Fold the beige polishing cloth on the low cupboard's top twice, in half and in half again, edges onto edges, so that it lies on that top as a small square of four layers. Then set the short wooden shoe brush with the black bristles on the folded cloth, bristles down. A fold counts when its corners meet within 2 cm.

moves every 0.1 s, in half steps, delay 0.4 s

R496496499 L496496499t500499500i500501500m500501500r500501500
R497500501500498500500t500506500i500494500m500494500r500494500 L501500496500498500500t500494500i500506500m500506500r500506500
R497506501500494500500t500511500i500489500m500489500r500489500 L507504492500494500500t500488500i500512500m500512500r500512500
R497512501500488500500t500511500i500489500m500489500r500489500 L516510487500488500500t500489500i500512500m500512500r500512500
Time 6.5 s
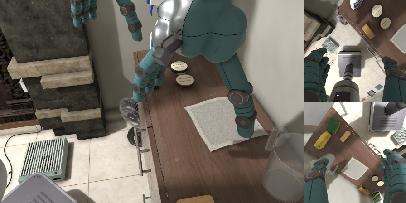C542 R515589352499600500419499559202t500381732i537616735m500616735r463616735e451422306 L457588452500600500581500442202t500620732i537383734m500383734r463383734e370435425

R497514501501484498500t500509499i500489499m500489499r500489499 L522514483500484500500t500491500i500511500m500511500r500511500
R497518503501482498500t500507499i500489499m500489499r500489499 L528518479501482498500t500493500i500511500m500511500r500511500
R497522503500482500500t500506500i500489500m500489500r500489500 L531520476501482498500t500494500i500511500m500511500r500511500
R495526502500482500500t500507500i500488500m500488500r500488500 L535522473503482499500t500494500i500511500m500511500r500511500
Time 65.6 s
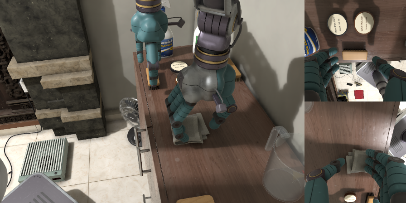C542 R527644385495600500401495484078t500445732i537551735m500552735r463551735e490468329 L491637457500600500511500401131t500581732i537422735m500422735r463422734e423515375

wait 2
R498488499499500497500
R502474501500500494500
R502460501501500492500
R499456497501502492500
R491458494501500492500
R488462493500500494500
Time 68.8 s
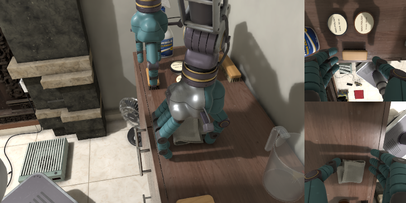C542 R518649375495600499401495485111t500429732i537568735m500568735r463568735e489466326 L491637457500600500510500401131t500581732i537422735m500422735r463422734e423515375

R485484505
R483486506
R483488506
R484486508
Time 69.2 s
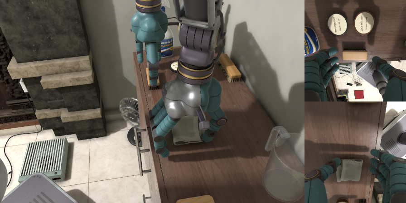C542 R516647375495600499401495485111t500429732i537568735m500568735r463568735e488463327 L491637457500600500511500401131t500581732i537422735m500422735r463422734e423515375

R484486507
R490490504
hold
hold
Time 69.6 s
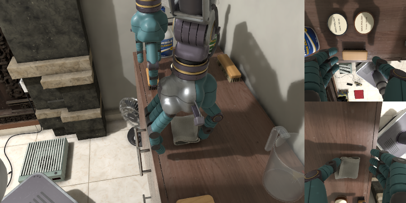C542 R513644376495600499401495485111t500429732i537568735m500568735r463568735e486461327 L491637457500600500511500401131t500581732i537422735m500422735r463422734e423515375

hold
R496502499
R496508500
R494508500502498501500
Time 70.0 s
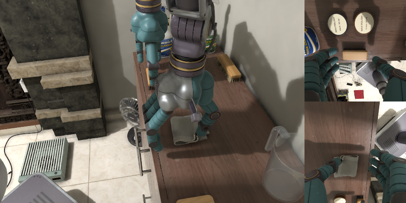C542 R512643377495600499401495484111t500429732i537568735m500568735r463568735e486460328 L491637457500600500510500401131t500581732i537422735m500422735r463422734e423515375

R494504500
R491498496
R486490498
R485486500
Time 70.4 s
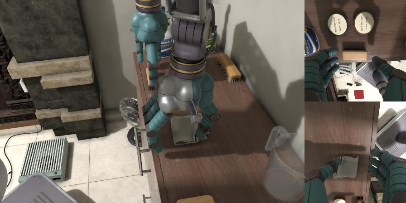C542 R511645377495600499401495484111t500429732i537568735m500568735r463568735e486461328 L491637457500600500510500401131t500581732i537422735m500422735r463422734e423515375

R487484499
R492490499
hold
hold
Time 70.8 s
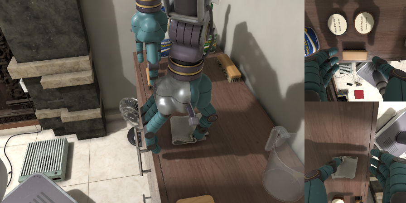C542 R510644377494600500402494484111t500429732i537568735m500568735r463568735e486461328 L491637457500600500511500401131t500581732i537422735m500422735r463422734e423515375

hold
R500496500502502501500t500503500i500497500m500497500r500497500
R503496499504502500500t500505500i500495500m500495500r500495500
R504496500506500500500t500505500m500495500
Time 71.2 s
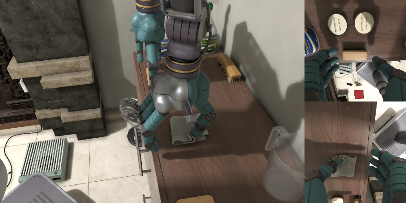C542 R509643377495600500402495484111t500429732i537568735m500568735r463568735e485459328 L491637457500600500511500401131t500581732i537422735m500422735r463422734e423515375

R504496501506500500500t500505500i500495500m500495500r500495500
R504496500506500502500t500505500i500495500m500495500r500495500
R504496500506500500500t500505500i500495500m500495500r500495500
R504496500506500500500t500505500i500495500m500495500r500495500
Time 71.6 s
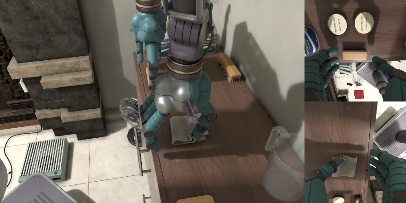C542 R509643377494600501401495485107t500431732i537566735m500566735r463566735e485459327 L491637457500600500510500401131t500581732i537422735m500422735r463422734e423515375

R504496500506500500500t500505500i500495500m500495500r500495500
R506496500506500500500t500505500i500495500m500495500r500495500
R506496500506500500500t500505500i500495500m500495500r500495500
R504496501506502500500t500505500i500495500m500495500r500495500
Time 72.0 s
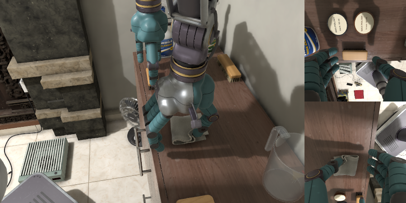C542 R511643377494600506401495484094t500437732i537560735m500559735r463559735e486460322 L491637457500600500511500401131t500581732i537422735m500422735r463422734e423515375

R504498500506502500500t500505500i500495500m500495500r500495500
R504496501506500500500t500505500i500494500m500495500r500494500
R504496500506500500500t500505500i500494500m500495500r500494500
R504496500506500500500t500505500i500494500m500495500r500494500
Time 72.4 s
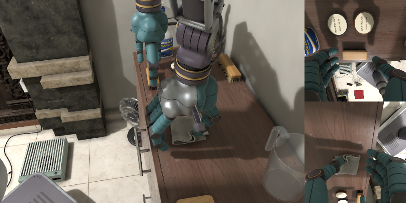C542 R513643378493599510401494484083t500443732i537554735m500553735r463554735e487462318 L491637457500600500510500401131t500581732i537422735m500422735r463422734e423515375

R504498500506500500500t500505500i500494500m500495500r500494500
R504498500t500505500i500494500m500495500r500494500
R504496500t500505500i500494500m500495500r500494500
R506496502t500505500i500494500m500495500r500494500
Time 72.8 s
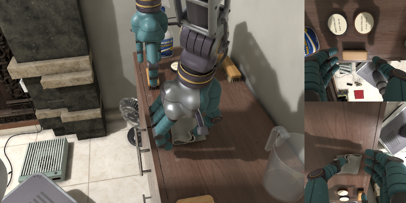C542 R514643378493599514401495484073t500447732i537548735m500548735r463548735e488463314 L491637457500600500511500401131t500581732i537422735m500422735r463422734e423515375

R504498501500500500500t500505500i500494500m500495500r500494500
R504498501t500505500i500494500m500495500r500494500
R506498500t500505500i500494500m500495500r500494500
R504498500t500505500i500494500m500495500r500494500
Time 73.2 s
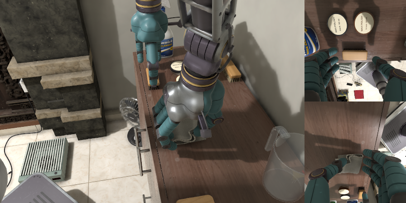C542 R516643378492598516401495484060t500454732i537540735m500542735r463540735e489465310 L491637457500600500511500401131t500581732i537422735m500422735r463422734e423515375

R504498500t500505500i500494500m500495500r500494500
R504498501t500505500i500494500m500495500r500494500
R504498501t500505500i500494500m500495500r500494500
R504498501t500505500i500494500m500495500r500494500
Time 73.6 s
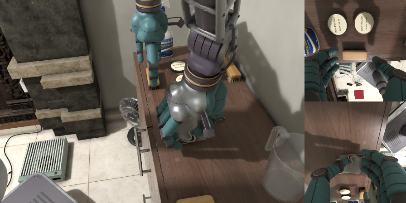C542 R517644379492598516401494484048t500459732i537532735m500535735r463532735e489466310 L491637457500600500510500401131t500581732i537422735m500422735r463422734e423515375

R504496500t500505500i500494500m500495500r500494500
R504496500t500505500i500494500m500495500r500494500
R504496501t500505500i500494500m500495500r500494500
R504496501t500505500i500494500m500495500r500494500
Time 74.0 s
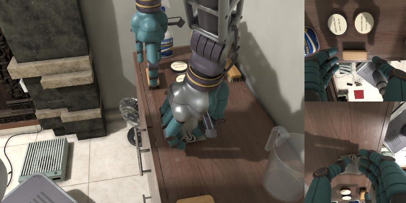C542 R519644379492598516401494484038t500465732i537526735m500530735r463526735e490467310 L491637457500600500511500401131t500581732i537422735m500422735r463422734e423515375

R504496501t500505500i500494500m500495500r500494500
R504496500t500505500i500494500m500495500r500494500
R506496500t500505500i500494500m500494500r500494500
R506496502t500505500i500494500m500494500r500493500
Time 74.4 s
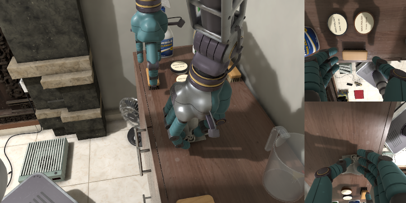C542 R520644379492598516401494484024t500471732i537518735m500524735r463518735e490468310 L491637457500600500511500401131t500581732i537422735m500422735r463422734e423515375

R504496501t500505500i500494499m500494499r500493499
R502496501t500506500i500495499m500493499
Rt500506499m500493499
Rt500502499m500497499
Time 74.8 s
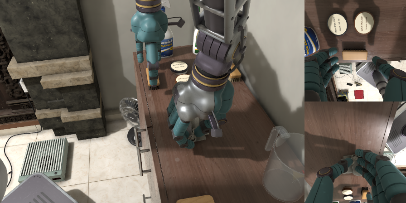C542 R522644379492598516401494484014t500476732i537511735m500518735r463511735e491468310 L491637457500600500511500401131t500581732i537422735m500422735r463422734e423515375

Rt500505498i500499500m500495498r500497499
Rt500507497i500498499m500494497r500496499
Rt500509497i500497499m500493497r500496499
Rt500509497r500497499
hold
Rm500492497
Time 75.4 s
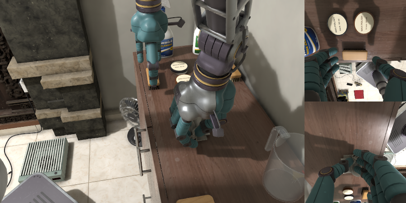C542 R523644379492598516401494484010t500479733i537505734m500517736r463506735e491469310 L491637457500600500511500401131t500581732i537422735m500422735r463422734e423515375

R496494499498500499500
R494488500493500497500
R492480503490500494500
R491474505486500492500
R492474503484500491500
